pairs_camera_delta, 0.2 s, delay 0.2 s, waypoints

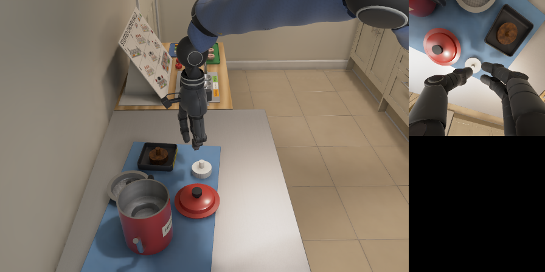R -30 9 953, -1 79 61, -34 -58 74, 16, tips 0 -20 176, 15 19 178, -15 19 178. Camera 730, 0 -79 -61

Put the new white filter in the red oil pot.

position x=+24 y=+18 z=+3 rotation rx=+0.0 ry=+1.0 rz=-0.6 grip=+1 thumb thumb_x=+0 thumb_y=+0 thumb_z=+0 index index_x=+0 index_y=+0 index_z=+0 middle middle_x=+0 middle_y=+0 middle_z=+0
